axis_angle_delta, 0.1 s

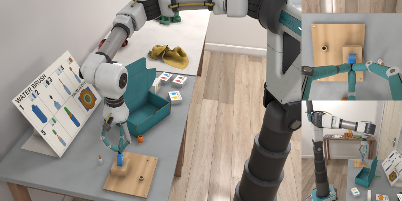R 524 -124 122, 0 0 -100, 53 -85 0, 3, tips 0 -8 199, 7 4 199, -6 4 199. Base. Camera 601 629 893, -20 -78 -60, -97 25 0

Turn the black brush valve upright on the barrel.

position: 0.0 0.0 -0.3; gripper: 0.0; thumb: 0.0 0.4 -0.1; index: -0.6 -0.3 -0.2; middle: 0.6 -0.3 -0.2
base: 0.0 0.0 0.0
